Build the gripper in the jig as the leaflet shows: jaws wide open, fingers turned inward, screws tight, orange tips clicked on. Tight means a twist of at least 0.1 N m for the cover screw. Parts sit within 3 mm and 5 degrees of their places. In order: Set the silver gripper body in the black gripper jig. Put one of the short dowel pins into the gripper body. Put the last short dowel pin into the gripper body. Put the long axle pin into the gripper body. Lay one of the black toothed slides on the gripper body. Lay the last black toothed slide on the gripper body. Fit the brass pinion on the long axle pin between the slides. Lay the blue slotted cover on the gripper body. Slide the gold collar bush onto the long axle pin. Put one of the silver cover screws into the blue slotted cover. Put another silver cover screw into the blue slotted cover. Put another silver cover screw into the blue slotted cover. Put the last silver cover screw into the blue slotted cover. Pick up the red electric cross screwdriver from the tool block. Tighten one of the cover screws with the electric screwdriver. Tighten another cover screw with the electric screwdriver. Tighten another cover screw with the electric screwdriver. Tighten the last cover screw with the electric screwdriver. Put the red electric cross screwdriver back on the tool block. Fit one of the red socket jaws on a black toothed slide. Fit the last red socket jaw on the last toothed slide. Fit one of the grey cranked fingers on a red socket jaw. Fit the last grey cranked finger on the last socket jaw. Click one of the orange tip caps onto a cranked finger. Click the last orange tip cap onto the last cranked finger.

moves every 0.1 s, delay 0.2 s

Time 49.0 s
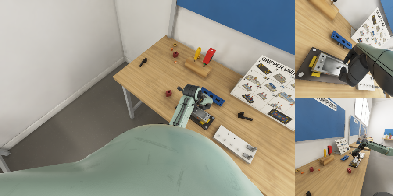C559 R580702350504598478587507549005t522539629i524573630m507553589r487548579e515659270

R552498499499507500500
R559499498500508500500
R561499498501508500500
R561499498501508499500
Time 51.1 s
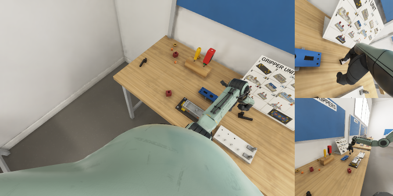C559 R635699348499597478596507526059t524505650i519614651m507553589r487548579e546642289

hold
hold
R505500499501494499500t500505501i500499500
R510500499503487499500t500509501i500496500
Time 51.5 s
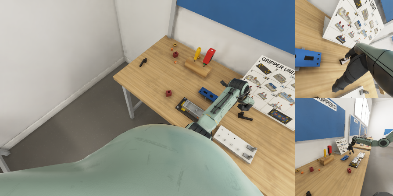C559 R635699348499597478596507526081t520487647i520621650m507553589r487548579e546642289

R514500498506481500500t500512501i500494500
R517500497507477500500t500511500i500494499
R518500496508476500500t500511500
R519500496508476500500t500511500
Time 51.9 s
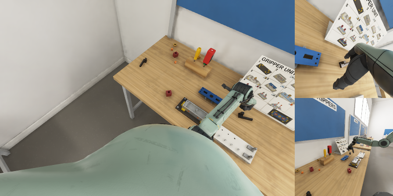C559 R640699348504599483588505547065t520498649i520611652m507553589r487548579e548643283

R520500497508476501500t500511500i500497499
R519500497507476502500t500511500i500494499
R518499497507479501500t500511500i500491500
R515500497506482502500t500510500i500490500
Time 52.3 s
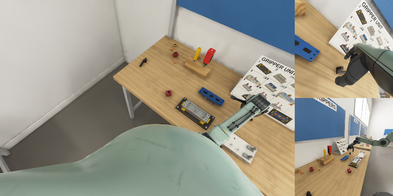C559 R648699347506600496565499576049t520512649i520607650m507553589r487548579e557640278

R511500498504486502500t500509500i500489500
R508499499503490502500t500501500i500489500
R505500499503494501500t500501500i500494500
R503499499502496500500t500502500i500495500
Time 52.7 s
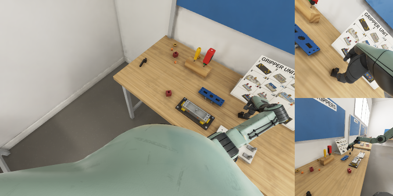C559 R654700347504600504544495590031t520524649i520594650m507553589r487548579e567632277

R501500500i500496500
Rt500501500i500497500
Rt500505499i500494499m500500498r500500498
Rt500499500i499500500m500500501r500500501
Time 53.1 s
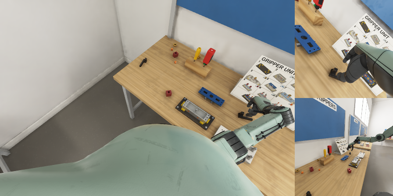C559 R655700347503600506539493592026t520525649i520588650m507553589r487548579e570630277

Rt500503500i500497500m501500500r500501500
Rt499499500i499501500m500500501r500500501
Rm500500501
Rt500499500
Rt500501500i500499500
R498505501t500504500i500496500
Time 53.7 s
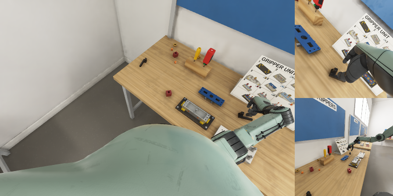C559 R655700347503600507539493592024t519526648i519586650m508552590r487548580e570630277

R497511502
R496516502t500504500i500496500
R496518501500500501500t500503500i500496500
R497517501t500503500i500496500
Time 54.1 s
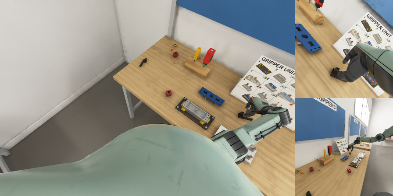C559 R654704347503600506539493592018t519530648i520583650m508552590r487548580e570630278

R500513501t500503500i501496500
R500509500t500503500i501496500
R499505500t500503500i501496500
R500502500t500503500i500496500
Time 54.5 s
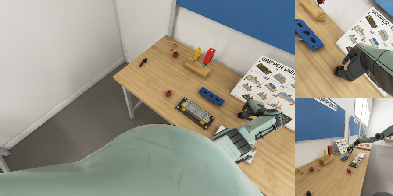C559 R654710347502600506539493592012t520534648i521578650m508552590r487548580e572627279

Rt500503500i500496500
Rt500503500i500496500
Rt499503500i500496500
Rt499504500i500496500
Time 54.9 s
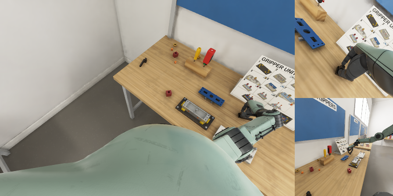C559 R654711347502600507539493592006t520537648i521573650m508552590r487548580e572627279

Rt500504500i501495500
Rt500504500i500499500
Rt501505498i501494498m500500499r500500499
Rt502512496i502487495m500500496r500500497
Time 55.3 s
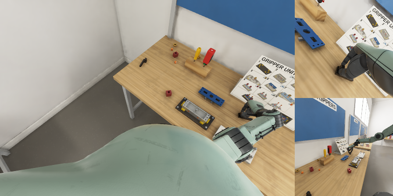C559 R654711347502600506539493592001t519541648i522570650m508552589r487548579e572627279

Rt502518494i503481493r500500496
Rm500500496
R499497500t502518494m500500496r500500497
R499493500m500500496r500500497
R497487501m500500496r500500497
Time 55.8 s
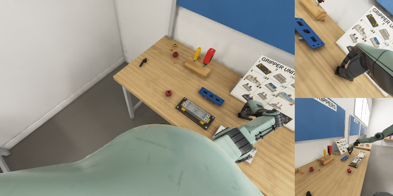C559 R653710347502600506539493592000t519541648i522568650m508553584r487548575e572627279

R493481501500501500500m500500496r500501497
R486480502500502500500m500500496r500501497
R480482503500503500500
R478483503500503500500m500501497r500501497
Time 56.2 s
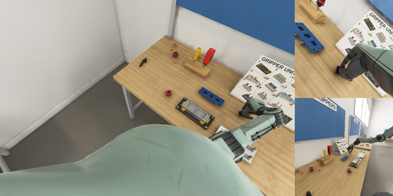C559 R650703348503600507541493591000t519541648i522568650m508553579r487549571e565634277

R474485503500504500500
R467487505500505500500
R462488505499505501500m500500499r500502499
R457487506499506501500
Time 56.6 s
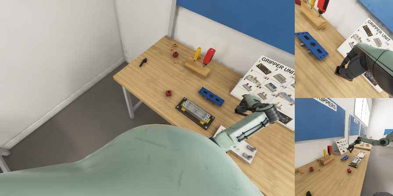C559 R638697349504600507547492588001t519541648i522568650m508554577r487550568e552645274

R449489508500508500500
R442491509500509500500
R438492509500509501500
R437494509500509501500
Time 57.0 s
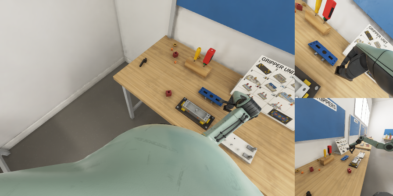C559 R613691353504600506558492581001t519541648i522568650m508554576r487552568e534654270

R436497509499509501500
R437498510499509501500
R440500510500509501500
R448502508500508501500
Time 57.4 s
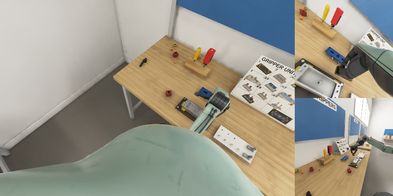C559 R589690356505600505568493573001t519541648i522568650m508554576r487552568e517660264

R460504506499505501500
R474505504500503501500
R487507503500502501500
R495507501
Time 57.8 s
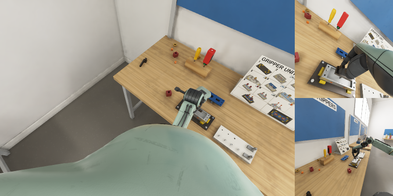C559 R571691359505600505575493566001t519541648i522568650m508554576r487552568e510661260

R499504500
hold
hold
hold
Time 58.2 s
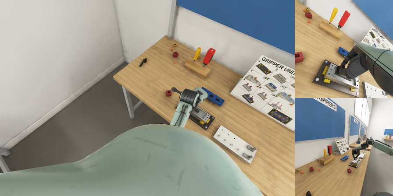C559 R569693359504600505575493566001t519541648i522568650m508554576r487552568e509661259

R500500500
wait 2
R500500501497500499500
R500501502494500497500
R500504502
R500508500
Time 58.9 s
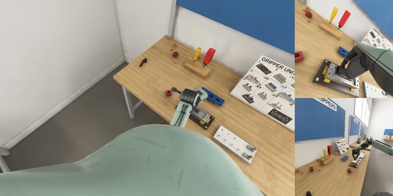C559 R569694360506600502575494566001t519541648i522568650m508554576r487552568e510661261

R501509499499500500500
R500508499
R500507500
R500508500
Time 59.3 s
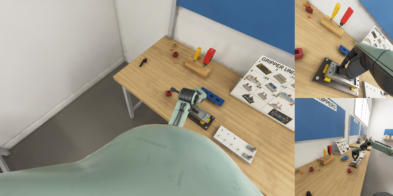C559 R570697360507600499575496566001t519541648i522568650m508554576r487552568e510661261

R500508500
R499507500
R499505500
R498503499
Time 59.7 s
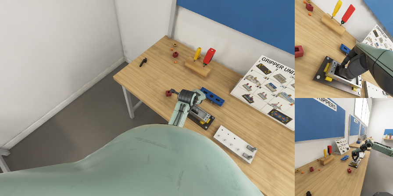C559 R569702360507600499575496566001t519541648i522568650m508554576r487552568e509661260

R497501499500501500500
R497500500500502500500
R498500500500502500500
hold
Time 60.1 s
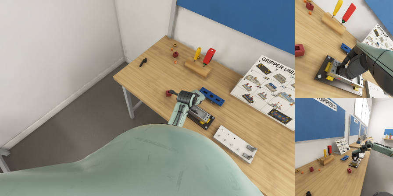C559 R569702360507600499576495565001t519541648i522568650m508554576r487552568e509661260

hold
R500501500t502514496i502487495
Rt501505499i501496499
Rt500499500i500501500
hold
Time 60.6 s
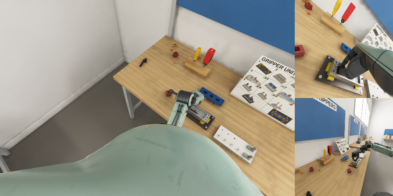C559 R569702360507600499577495564002t519541648i522569650m508554576r487552568e509661260

Rt500499500
R500500500t500499500i500501500
Rt500497500i499503500
Rt501493500i499508500m500499503r500498503
Rt501494500i499508500m500500505r500497507
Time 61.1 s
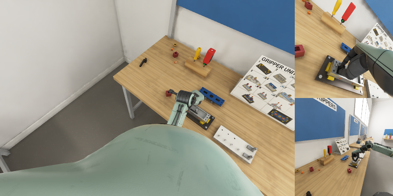C559 R568703359507600499577495564005t519538648i521571650m508554576r487552568e509661260

Rt500497500i499505500m500497507r500497508
Rm500499508r500499507
Rt500501500m500501505r500500505
Rm500502504
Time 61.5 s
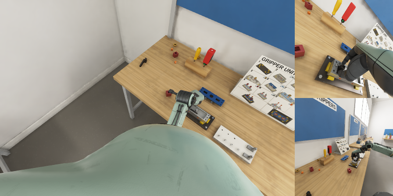C559 R568703359507600499577495564013t519533648i520579650m508551584r487549576e509661260

R500496500m500500503r500500502
R500493500m500500503
R500490500
R498489500
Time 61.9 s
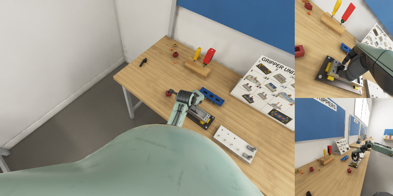C559 R568701359507600499577495564013t519534648i520579650m508552588r487549579e509661260

R491485501500498500500
R480482503500496500500
R464486504500493500500
R451493506500491500500
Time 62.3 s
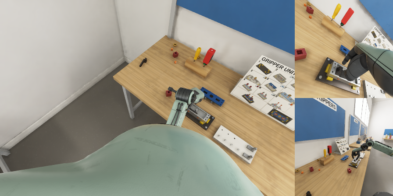C559 R564695360507600499575495566013t519534648i520579650m508553589r487549579e508661260

R451499506500491500500
R457502505500491501500
R468506504500493501500
R480507503500496501500
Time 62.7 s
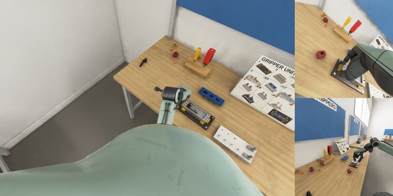C559 R544693362508600501565494576013t519534648i520579650m508553589r487549579e505662256

R490505501
R497502500
hold
hold
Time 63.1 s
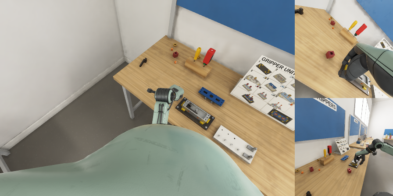C559 R538695363507600501562495578013t519534648i520579650m508553589r487549579e504662255

hold
B503500505
B508500514
B514500525
R499501502 B520501534
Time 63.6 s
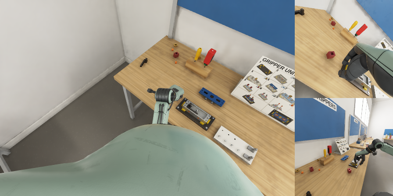C559 R538695364507600501562495578013t519534648i520579650m508553589r487549579e504662255

B525501542
R499501502 B529501548
B532501554
B534502559
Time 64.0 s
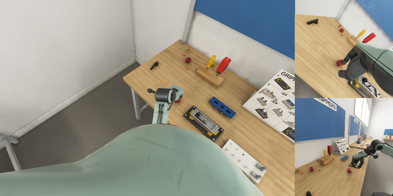C559 R538695363507600501562495578013t519534648i520579650m508553589r487549579e504662255

B536502562
B537502562
B536502561
R499500500500499500500 B535502560
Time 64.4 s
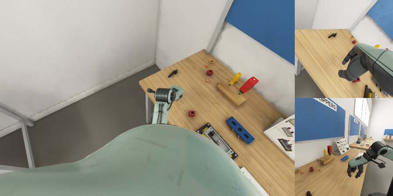C559 R538695363507600501562495578013t519534648i520579650m508553589r487549579e504662255

B532502555
R500499499500500500500 B529502550
B525501542
B521501533
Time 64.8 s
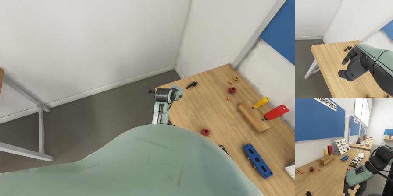C559 R538695363507600500562495578013t519534648i520579650m508553589r487549579e504662255

R501500499 B515501526
B509501517
R501499498 B504500506
B504500496
